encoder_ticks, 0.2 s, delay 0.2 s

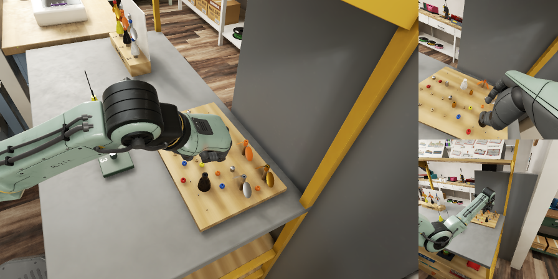R joints 34 24 93 24 -83 -9, 657 -256 130, 10 24 -97, 96 -27 3, 11, tips 20 35 149, 21 78 150, 8 52 89, -13 48 80. Torso joints 720. Base. Camera 408 -553 570, 48 51 -72, 77 -64 6
2440,2323,3110,2315,1105,1941,11,20,35,149,21,78,150,8,52,89,-13,48,80,720,0,0,2048

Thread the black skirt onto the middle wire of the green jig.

2456,2327,3038,2318,1171,1912,11,20,34,149,20,77,150,7,52,90,-13,48,79,720,0,0,2048
